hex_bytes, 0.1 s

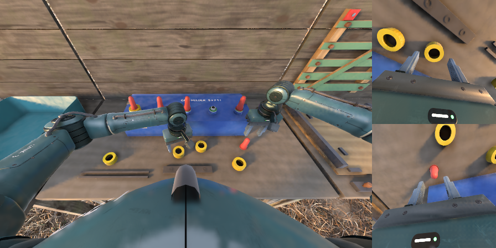R 296 434 340, -1 100 0, -100 -1 0, 48. L -35 492 305, -2 100 1, -94 -1 -35, 72. Base. Head 0 48. Camera 555, 0 74 67, 100 0 0

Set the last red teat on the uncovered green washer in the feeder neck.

80280083C8008008009077FF7FE80A80080080058D800800800800800
